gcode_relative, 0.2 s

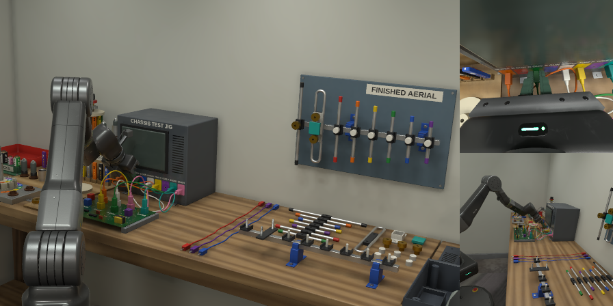R 296 720 63, 47 49 -74, 72 -70 0, 12. Base. Camera 99 -1245 644, 26 94 -24, 97 -25 4

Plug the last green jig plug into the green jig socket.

G91 G1 X0.0 Y0.0 Z0.0 A0.0 B0.0 C0.0 S26.8
